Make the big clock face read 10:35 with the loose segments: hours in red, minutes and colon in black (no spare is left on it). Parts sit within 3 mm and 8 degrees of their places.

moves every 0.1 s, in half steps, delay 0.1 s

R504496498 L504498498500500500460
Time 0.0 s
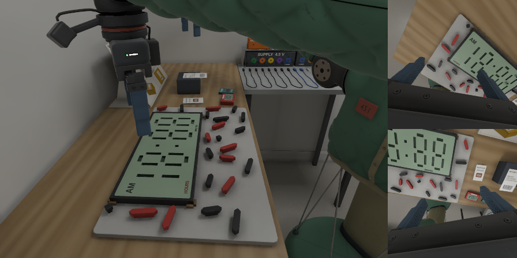C530 R495535464500600499466501594110e573491564 L473550342500600500467500594110e572513265

R504482498 L496514500500494500460
R502458498 L482540502500488500460
R502436498 L468568506500482500460
R502422498 L460586505500478500460e464542519
R504424498 L458594505500478502462e462544521
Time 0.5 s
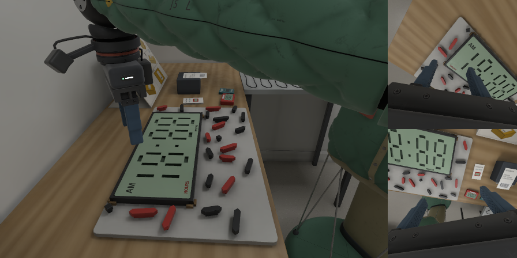C530 R495526464500600499466501594110e574488562 L468560343501600500458500591051e569517266

R504436500 L458598505500478502500e460548523
R504460500 L458594505500478502500e458550527
L456596507500476500500e456554531
R504494498 L456596507500478500500e458558531
L458594505500478502500e460556531
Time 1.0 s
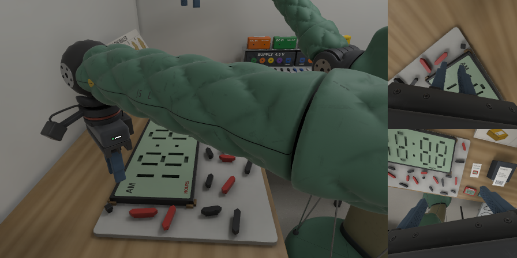C530 R495515464500600499466501594110e576483559 L456586345501600500440501580024e560527271

L464582505500480502500e464550531
L470566504500480502500e470542530
L482540502502486502500e476530524
Le486518514
L502498498500498500500
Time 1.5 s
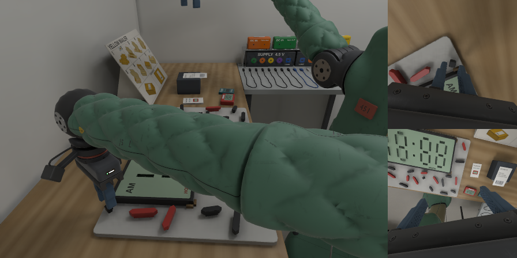C530 R495515464500600499466501594110e576483559 L448604346500600500428500569024e554537276

hold
hold
hold
hold
R504494498 L504494498
hold
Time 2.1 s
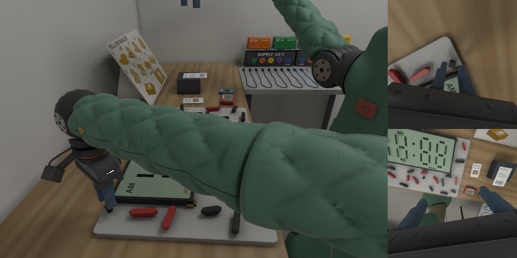C530 R495515464501600499466501594110e576483559 L448604346500600500428500569024e553537276

hold
R504496498
hold
L502500498
L502512498500502500500
L500524498500504500500
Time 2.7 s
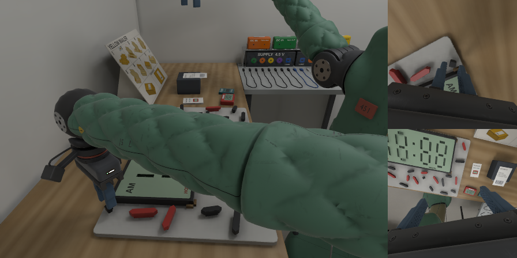C530 R495515464500600499466501594110e576483559 L448604346500600500428500569024e554537276

L502520498
L502508498500502502476
hold
L504498500
L502498500
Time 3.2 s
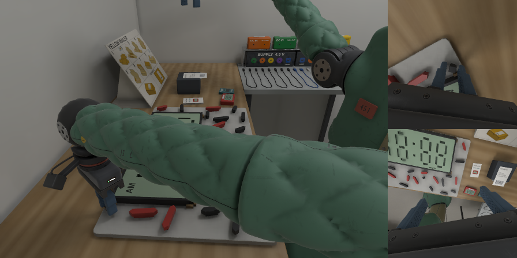C530 R495515464500600499466501594110e576483559 L448608346500600500429500571020e553540276

hold
hold
hold
L502478498
L504458504500498500500
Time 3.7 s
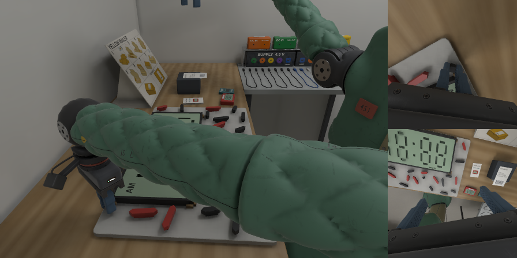C530 R495515464500600499466501594110e576483559 L448608346500600500429500571013e553540276

L514446530500488500500e490476524
L523452560500476500500e485474534
L531468588500470500500e479480544
L536488603500468500500e473490550
L538496609500466500500e471492554
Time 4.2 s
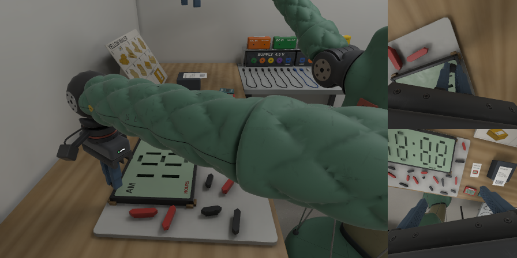C530 R495515464500600499466501594110e576483559 L451598357500600500420500560013e552533280

L538496607502466500500e471492556
L538498607502466500500e471494560
L538496609500466500500e471492566
L538498609500466500500e471494570
L536500603500468500500e473496568
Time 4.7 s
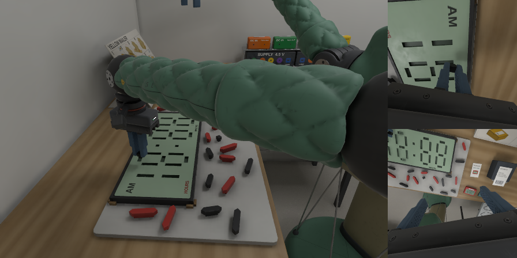C530 R495515464500600499466501594110e576482559 L461598386500600500405500532013e547528294

L531508584502470500500e475502560
L525512564502474500500
L516510532502484500500
L506502510
hold
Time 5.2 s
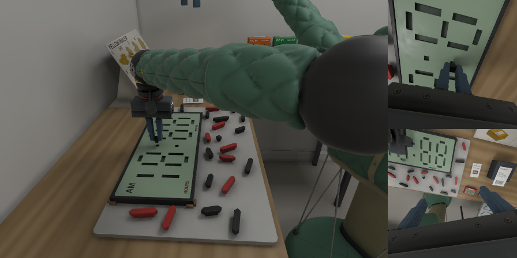C530 R495515464500600499466501594110e576482559 L468601406500600500400500508013e542526305

hold
hold
hold
hold
hold
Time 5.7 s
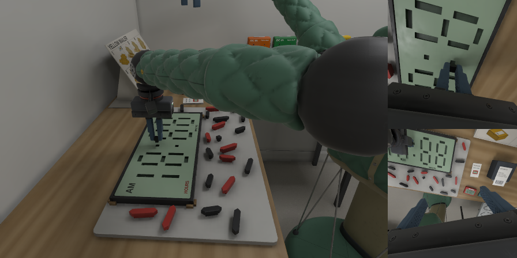C530 R495515464500600499466501594110e576482559 L467601406500600500400500508013e542526305

hold
L502506500
L502514500
L502518498
L502514498
L504512500
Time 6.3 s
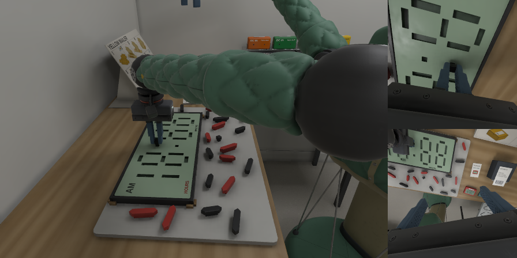C530 R495515464500600499466501594110e576482559 L467604406500600500400500508013e542527305

L504510500
hold
L502500498
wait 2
L502498498500500500511
hold
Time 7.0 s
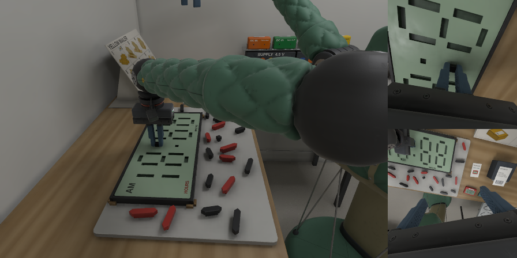C530 R495515464500600499466501594110e576482559 L467606406500600500400500508013e541529305

hold
hold
L502488500
L502472500
L518464494500502502500
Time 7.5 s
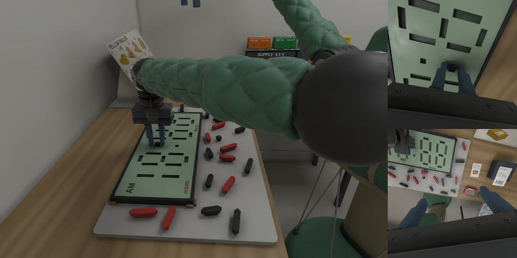C530 R495515464500600499466501594110e576482559 L467605406500600500400500508024e541529305

L544468483500506500500e514480478
L570478471500510500500
L589484463500512500500
L597494459500514500500
L601496458500514500500
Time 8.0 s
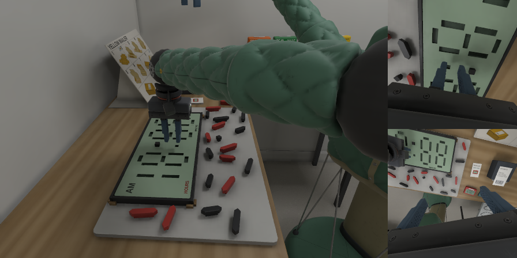C530 R495515464500600499466501594110e576482559 L483600400499600500401499515024e547523296

L601498460500512498500e535492441
L601496462500512498500
L601498462500514498500
L601498460500514500500
L601498460500512500500
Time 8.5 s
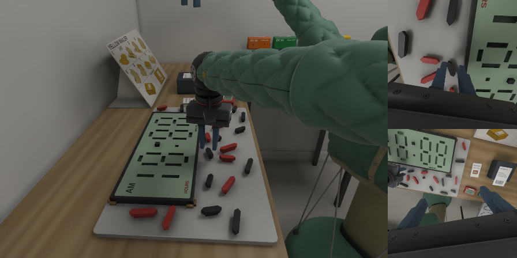C530 R495515464500600499466501594110e576483559 L508600390499600500404499528024e558519278

L601498460500512498500e539496453
L589508465498512498500
L572522471498512498500
L548524481500508498500
L522514490
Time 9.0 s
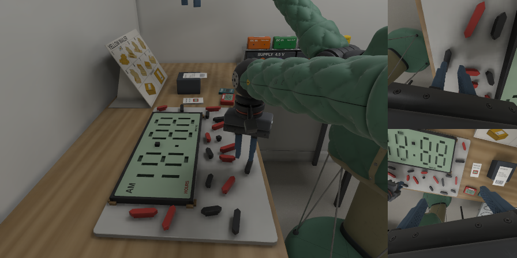C530 R495515464500600499466501594110e576483559 L531603381500600500407500538024e568518265

hold
L502498500500500500500
hold
L504500500
L506508500500498500500
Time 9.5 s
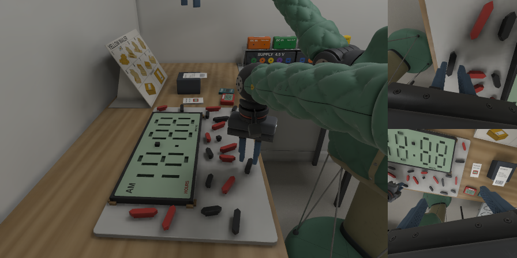C530 R495515464500600499466501594110e576483559 L532604381500600500408500538024e569520264

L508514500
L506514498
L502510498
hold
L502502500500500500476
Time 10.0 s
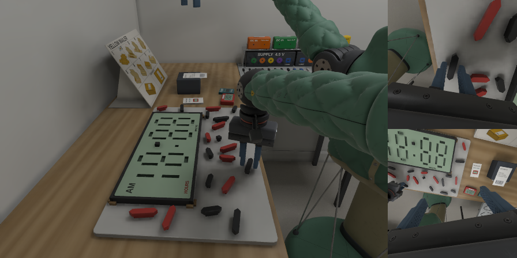C530 R495515464500600499466501594110e576483559 L533608381500600500407500538024e568522264

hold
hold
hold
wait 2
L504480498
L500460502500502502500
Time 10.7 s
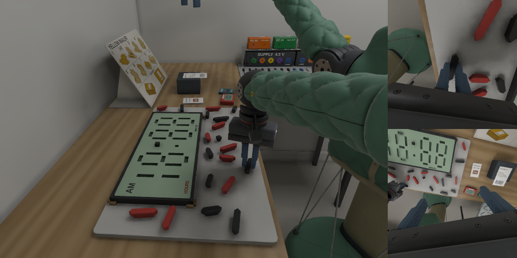C530 R495515464500600499466501594110e576483559 L533608381500600500407500538013e568522264

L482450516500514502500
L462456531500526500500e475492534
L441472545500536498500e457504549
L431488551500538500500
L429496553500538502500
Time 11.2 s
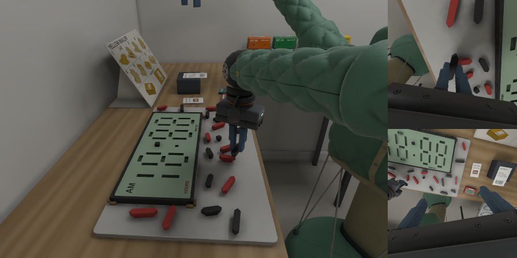C530 R495515464500600499466501594110e576483559 L523598388501600500417501556013e565519270

L431496553502540502500
L431496555502540502500
L429498553500538502500e451524567
L429496555500538502500e453522571
L429496555500540500500e455528569
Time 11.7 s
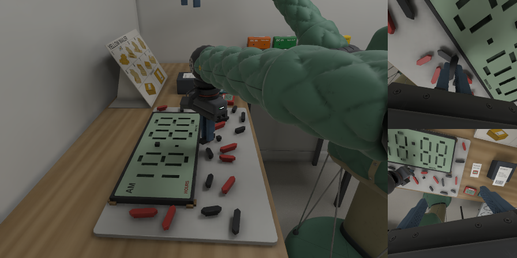C530 R495515464500600499466501594110e576482559 L504598403500600500442500581013e552524285

L429498555500540500500e457530571
L429498555500540502500e459530573
L429498555502538502500e461532575
L431498553502538502500e465532573
L429498553500540502500e465532581
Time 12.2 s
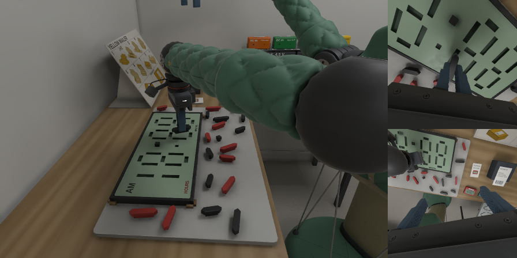C530 R495515464500600499466501594110e576482559 L484598418501600500475500597013e542530303

L433500553500538502500e467534584
L443506545500536502500e473532574
L457510533500532502500e481528558
L478506516500520502500
hold
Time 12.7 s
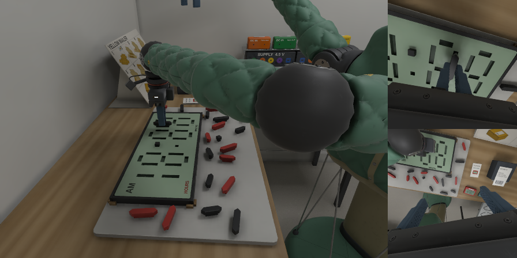C530 R495515464500600499466501594110e576482559 L469600429500600500507500600013e535536321

L502496498
hold
L502500500
L502508500
L502516500
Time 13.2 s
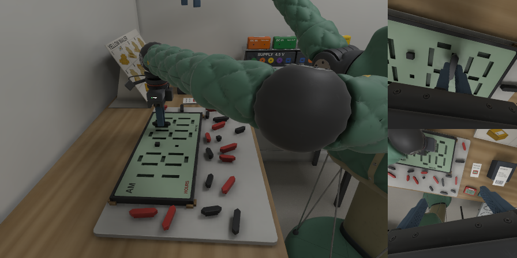C530 R495515464500600499466501594110e576482559 L468601430500600500508500600013e535536322

L504516498
L504512498
L502510498
L502510500
hold
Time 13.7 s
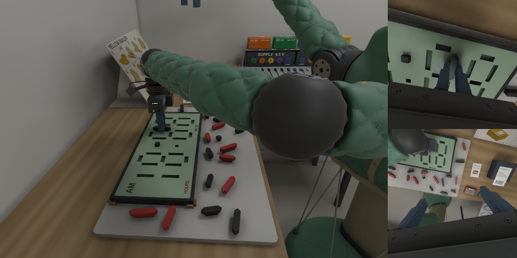C530 R495515464500600499466501594110e576482559 L468605429500600500507500600013e534539321

hold
L502498500500500500511
hold
hold
hold
L502494498
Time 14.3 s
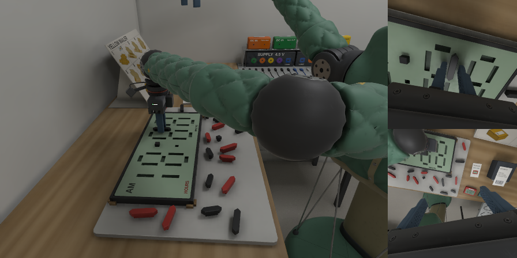C530 R495515464500600499466501594110e576482559 L468606430500600500508500600024e534540322

L504480498
L508468498502498500500
L528466502502488500500
L552472507500478500500e504480498
L572484513500470500500e506476496
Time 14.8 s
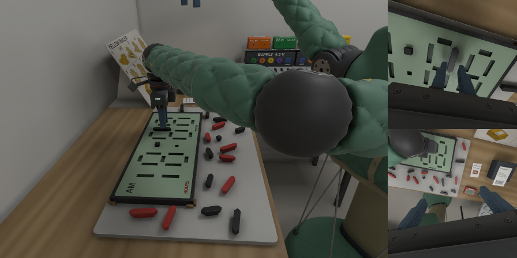C530 R495515464500600499466501594110e576482559 L472601430500600500502500600024e535537320

L584492513500468500500
L588496513500468500500
L590496515500466500500
L590498515500466500500e504484500
L590496513500466498500e506478502
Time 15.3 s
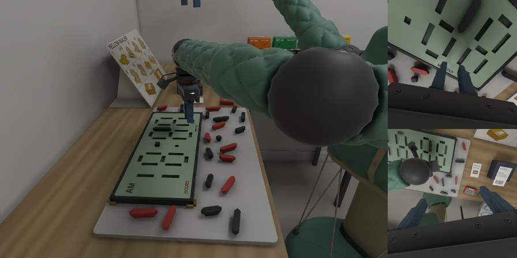C530 R495515464500600499466501594110e576482559 L494600434499600500472500596024e538530316

L590496513500466498500
L586500515500468500500
L574514513500470500500
L554526507500474498500
L530520502502484498500
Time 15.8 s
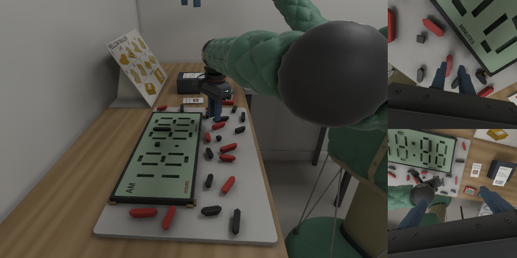C530 R495515464500600499466501594110e576482559 L515602438499600500446500584024e540524316

L512506500
L504498498500498500500
hold
L502496500
L502498500
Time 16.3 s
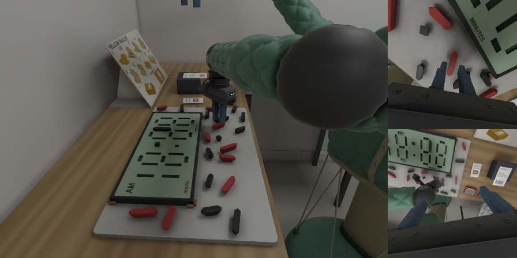C530 R495515464500600499466501594110e576482559 L517604438500600500441500581024e539525316

L502510498500504500500e496508504
L502522496
L502518498500504500500
L504508498500502500476
L502500498
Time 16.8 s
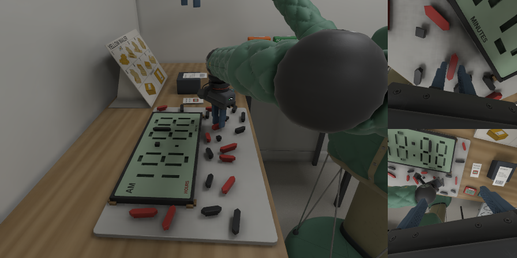C530 R495515464500600499466501594110e576482559 L517608438500600500443500582024e539526316

hold
L502498500
hold
hold
L504478500
L500458496500502502500
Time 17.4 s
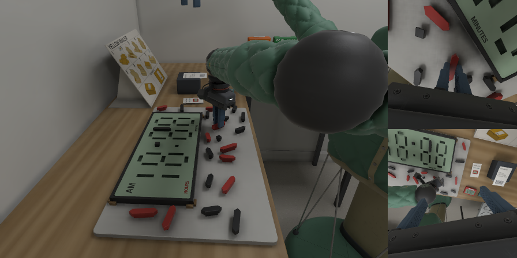C530 R495515464500600499466501594110e576482559 L517608438500600500443500582013e539526317

L484448478500512502500
L467454453500522500500
L451470435500528498500
L443488425500530500500e509524448
L439496421500534500500e511526446
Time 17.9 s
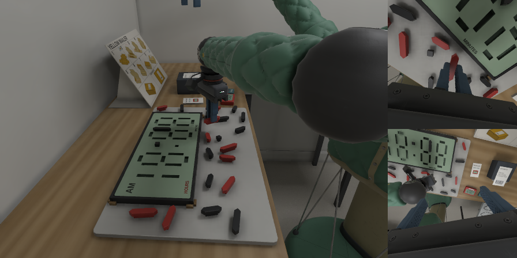C530 R495515464500600499466501594110e576482558 L509598428500600500457500590013e542525309

L439496421500534500500e511526450
L441498423500532500500e509528458
L441498423500532502500
L439498421500532502500
L441498423500532502500
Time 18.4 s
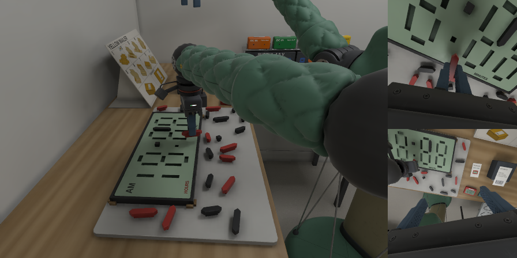C530 R495515464500600499466501594110e576482559 L492598407500600500487500599013e545530294

L451508435500530500500e504526476
L465514453500526500500
L482508476
L496500492498504502500
hold
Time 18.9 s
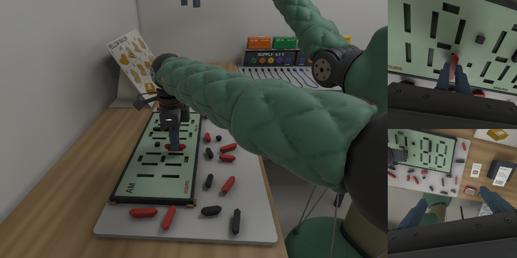C530 R495515464500600499466501594110e576482559 L482601395500600500507500600013e548535287

hold
L502508498
L502516496
L502518498
L502514498
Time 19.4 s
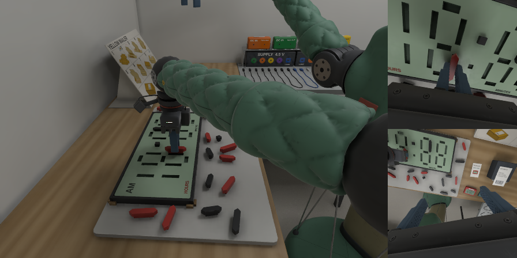C530 R495515464500600499466501594110e576482559 L482603395500600500507500600013e547536287

L504512500
L504510500
hold
hold
hold
L502498498502500500511
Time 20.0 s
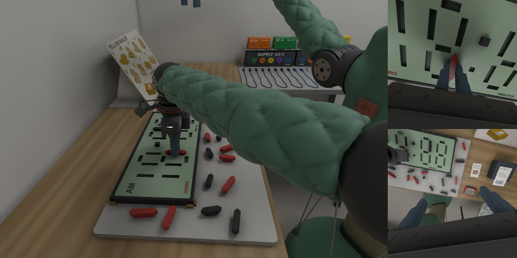C530 R495515464500600499466501594110e576482559 L482606395500600500507500600013e547538287

hold
L502498498500500500500
hold
L502488500
L502474500
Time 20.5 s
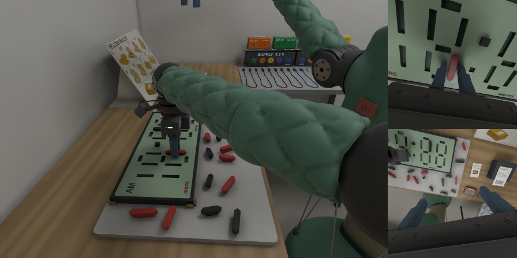C530 R495515464500600499466501594110e576482559 L482606395500600500507500600024e547538287

L516466502500494500500
L540466507500484500500e506480498
L564476511500476500500e510478492
L580486515500472500500e510480492
L588494517500470500500
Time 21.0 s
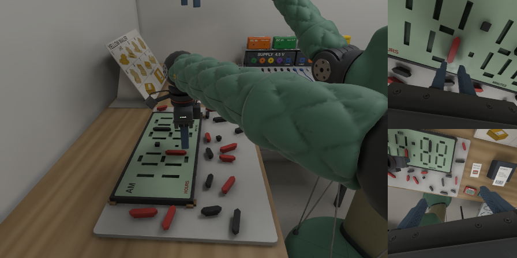C530 R495515464500600499466501594110e576482559 L491600397500600500495500600024e549533285

L592498517500468500500
L588498515500468500500
L588498517502470500500e506486498
L582506515502470498500e504488502
L566522513500472498500
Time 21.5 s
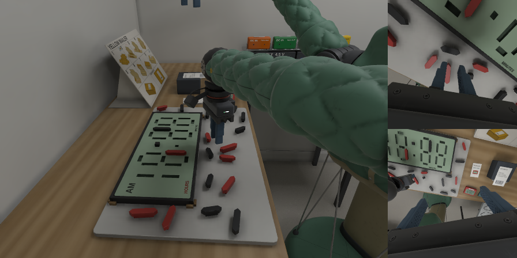C530 R495515464501600499466501594110e576482559 L514600401499600500467500594024e553527282

L542526507500480500500
L520514502500492500500
hold
hold
hold
L502510500
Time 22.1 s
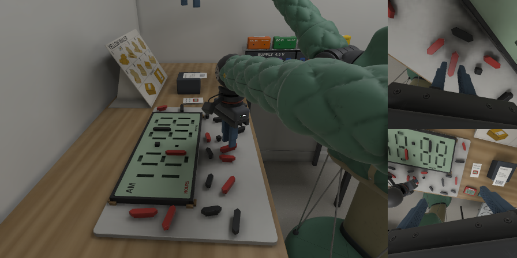C530 R495515464501600499466501594110e576483559 L522604403500600500456500590024e553527283

L502522502
L502520500
L502508498500500500476
L502502498
hold
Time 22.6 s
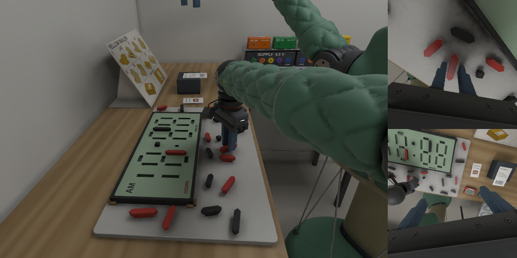C530 R495515464501600499466501594110e576483559 L522608403500600500456500590024e552529283

hold
hold
hold
L502478498
L498458496500502500500
L478448486500510500500
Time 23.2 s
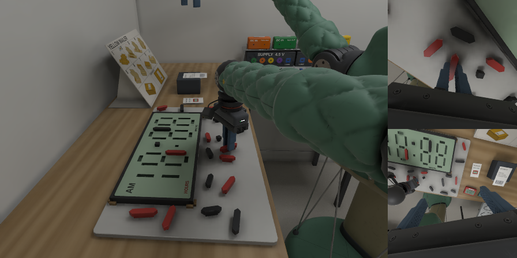C530 R495515464500600499466501594110e576483559 L522607403500600500456500590013e552528283

L454454475500522500500
L429470461500528500500e504510486
L417488455500530500500e500520488
L413496453500530500500e496526492
L413498455500530502500e492532496
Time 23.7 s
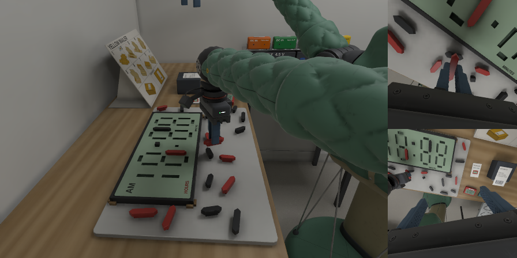C530 R495515464500600499466501594110e576482559 L507598396501600500474500596013e554528279

L415496455500530502500e490528502
L415498455500532502500e490528502
L429508461500530502500e488530506
L448516471500524502500e488528508
L474510484500514502500
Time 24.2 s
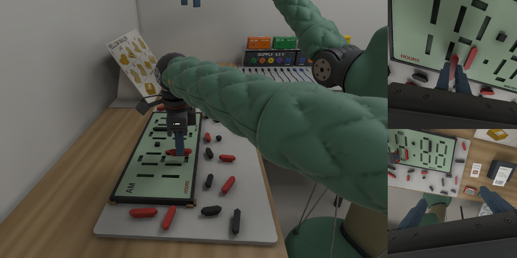C530 R495515464500600499466501594110e576482559 L485599384501600500501500600013e553534278

hold
hold
hold
L502508500
L500518500
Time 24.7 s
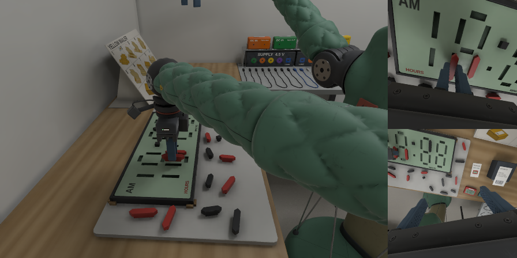C530 R495515464500600499466501594110e576483559 L482600382500600500508500600013e553536278

L500518500
L502514498
L504510498
L504512498
L502508500
